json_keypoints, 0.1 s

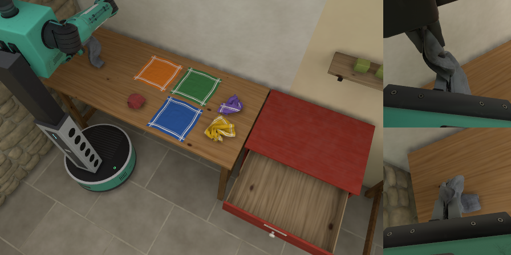R 524 107 1058, 59 0 -81, -23 -96 -16, 5. L 525 105 1016, 94 -35 -4, -30 -76 -58, 4. Base. Camera -707 -1181 2385, 48 20 -85, 33 -94 -4
{"right": {"points": [453.2, 106.8, 1155.0, 526.6, 118.6, 1060.0, 521.1, 94.7, 1056.0]}, "left": {"points": [413.0, 146.3, 1020.1, 521.7, 95.4, 1008.7, 529.1, 113.8, 1022.6]}, "base": [0.0, 0.0, 0.000]}

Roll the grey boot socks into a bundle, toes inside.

{"right": {"points": [454.3, 106.7, 1156.0, 529.5, 126.4, 1062.5, 520.5, 88.2, 1055.7]}, "left": {"points": [412.5, 145.8, 1019.6, 521.9, 96.4, 1009.2, 528.0, 111.6, 1020.7]}, "base": [0.0, 0.1, 0.000]}
